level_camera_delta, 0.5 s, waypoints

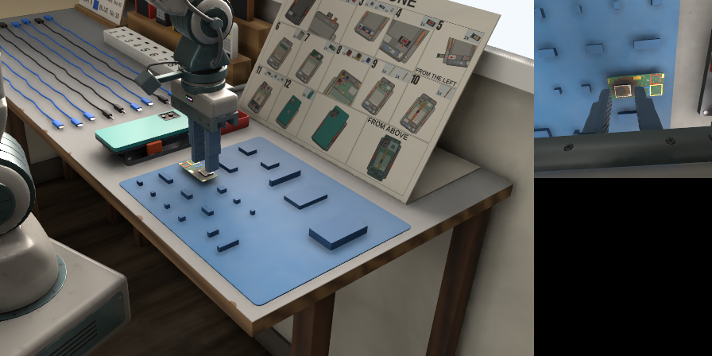R -80 473 863, 1 100 1, -63 0 78, 27. Camera 509, 2 50 86, 100 -3 0

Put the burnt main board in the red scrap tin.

R501513501499500501500
